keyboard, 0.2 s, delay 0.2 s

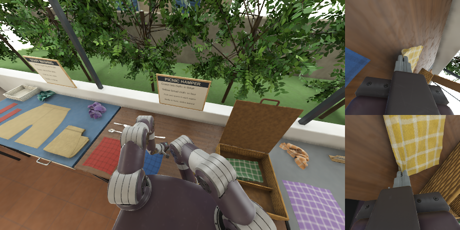R 161 919 190, 30 94 19, 79 -35 51, 3. L -13 921 449, 60 70 39, 59 -71 38, 3. Base. Head 15 48. Camera 956, 0 75 67, 100 0 0

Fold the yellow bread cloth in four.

R> z3 L> z3
